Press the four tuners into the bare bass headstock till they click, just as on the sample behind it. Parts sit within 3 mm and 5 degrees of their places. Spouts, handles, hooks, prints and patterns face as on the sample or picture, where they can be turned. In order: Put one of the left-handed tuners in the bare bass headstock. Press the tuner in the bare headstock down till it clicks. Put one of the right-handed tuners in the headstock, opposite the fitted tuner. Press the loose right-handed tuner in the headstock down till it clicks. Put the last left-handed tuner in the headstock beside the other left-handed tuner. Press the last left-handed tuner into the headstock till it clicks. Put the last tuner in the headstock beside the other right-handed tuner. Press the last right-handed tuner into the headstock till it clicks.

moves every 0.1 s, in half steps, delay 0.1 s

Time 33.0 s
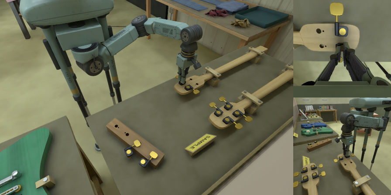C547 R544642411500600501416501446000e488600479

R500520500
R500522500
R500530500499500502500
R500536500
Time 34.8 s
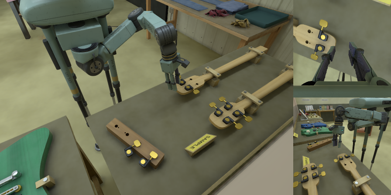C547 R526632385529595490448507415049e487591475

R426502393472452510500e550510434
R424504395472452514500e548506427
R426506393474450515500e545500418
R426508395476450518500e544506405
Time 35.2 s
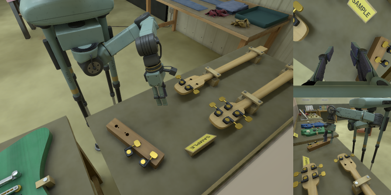C547 R511632362527594482482487403050e497591460

R426510393479452521500e538502399
R426514393484452524500e535506387
R426516395495452528500e532510370
R425516397505454531500e519502359
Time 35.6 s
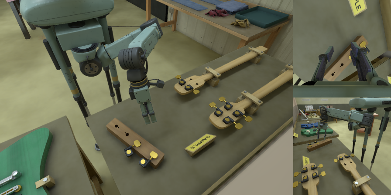C547 R495634340520596479520475405050e504592435

R428516400516458530500e498488351
R434518410523464528500
R449528434519472519500
R472536462512482510500
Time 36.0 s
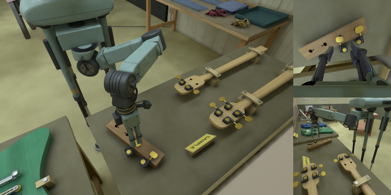C547 R480638319503600496551495414050e503590406

R488532486505490504500
R497522497
R502514501
R502508501
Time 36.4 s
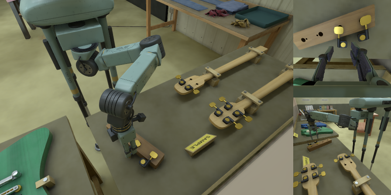C547 R477644316500600500556500417050e502592402

R500504500
R500502500
hold
hold
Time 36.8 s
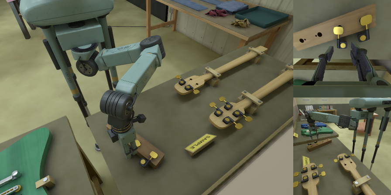C547 R477645316500600500556500417050e503593402

R499512502497502503500
R501524503494502505500
R501534503494502505500
R500532500
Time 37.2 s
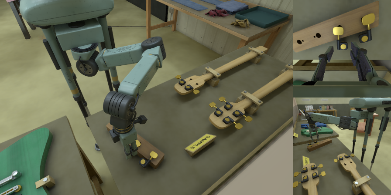C547 R478650317498600497555499417050e504596405

R498526499
R501518498
hold
R500502500
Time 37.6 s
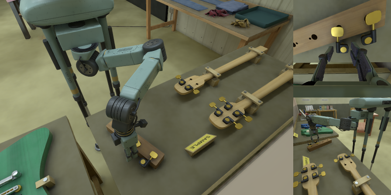C547 R478654316498600497555499416050e505598405

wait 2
R500500500500500500460
R500500500500500500460
R500500500500500500460
R500500500500500500460
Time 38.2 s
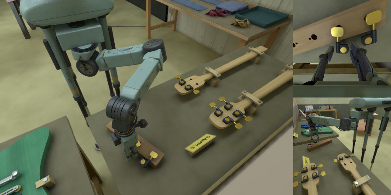C547 R477654316498600497555499416042e505598405

R500500500500500500461
hold
hold
hold
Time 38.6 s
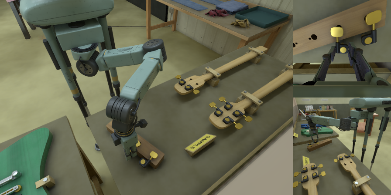C547 R477654316498600497555499416036e505598405

R500496500
R500478500
R500456500501504498500
R501436503501510498500
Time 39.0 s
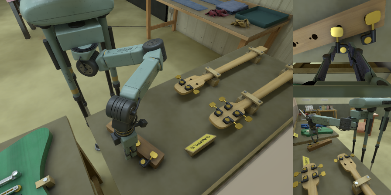C547 R478651316498600497555499416035e504595405

R505426506497516497500
R524428524492522491500e501482538
R546436548486528485500
R566456569482532478500
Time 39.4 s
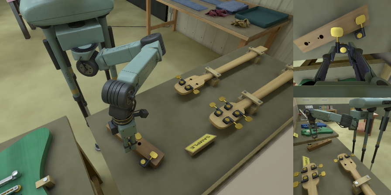C547 R481636320502600492542492410035e504591413

R577474581484536472500
R584482587489538469500
R585482589497538470500
R583482589506538473500
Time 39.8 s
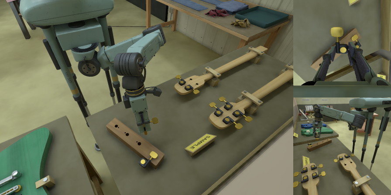C547 R498630337518596478514476404035e504593439

R581484588513538477500
R585486589519540481500
R585488589519540485500e484524564
R583492589521538486500e484524558
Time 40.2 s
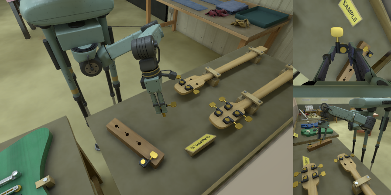C547 R515626357527594480482485403035e501598456

R583494591523540486500
R583494591523540488500
R583496591524538491500e467486551
R583498591525538495500e468478542
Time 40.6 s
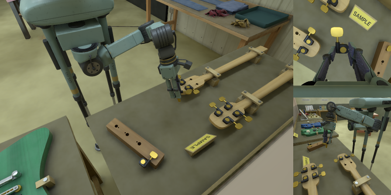C547 R533625376531594486454502411035e496600468

R581500588524536503500
R581502588523536513500
R581504590522536524500e496480492
R574504586516532528500e505474478
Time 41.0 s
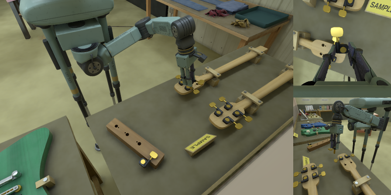C547 R551625395522597494431511428035e493597470

R569504580513528531500e516484463
R551518558509522526500e516494467
R530530530504516514500e508496482
R513528512e501498496
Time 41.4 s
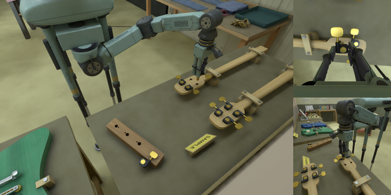C547 R564628410501600499418501443035e496595464

R503520503
R500514500500500500500
hold
R499504497
